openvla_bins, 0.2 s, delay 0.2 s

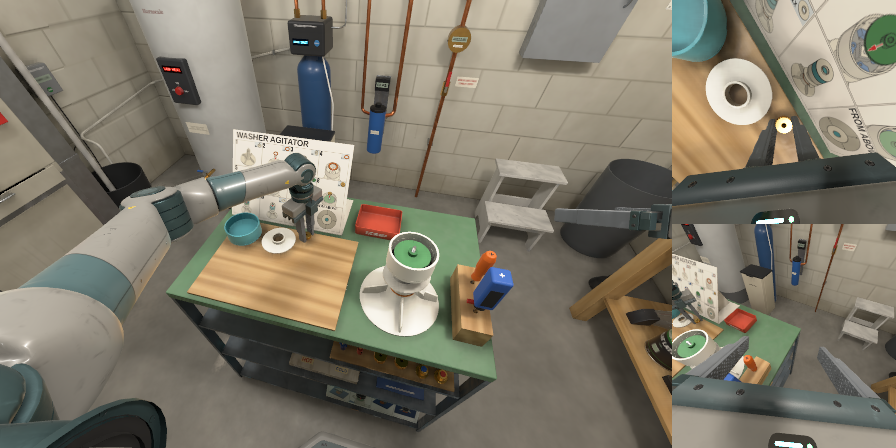R 486 -17 511, -18 -10 98, 98 -3 17, 128. L -98 36 904, 0 70 72, 61 -57 56, 28. Base. Camera 700, 0 -70 -72

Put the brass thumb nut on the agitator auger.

128 128 128 128 128 128 255 148 109 102 128 137 137 0 128 128 128
